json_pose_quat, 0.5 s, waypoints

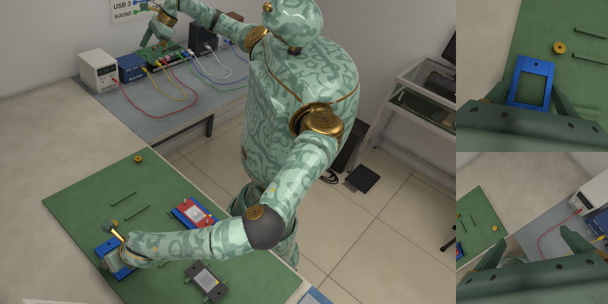R 447 -345 298, 49 9 -87, 18 -98 -1, 110. L 586 281 24, 29 -48 -83, -86 -52 0, 79. Base. Camera 537 840 935, -27 -69 -68, -96 24 13
{"right": {"position": [0.447, -0.345, 0.298], "rotation": [0.026, -0.962, -0.086, -0.258], "gripper": 0.110}, "left": {"position": [0.586, 0.281, 0.024], "rotation": [0.143, 0.833, -0.470, 0.254], "gripper": 0.079}, "base": [0.000, 0.000, 0.000]}

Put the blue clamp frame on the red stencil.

{"right": {"position": [0.448, -0.345, 0.298]}, "left": {"position": [0.585, 0.278, 0.065], "rotation": [0.146, 0.831, -0.473, 0.252], "gripper": 0.069}}
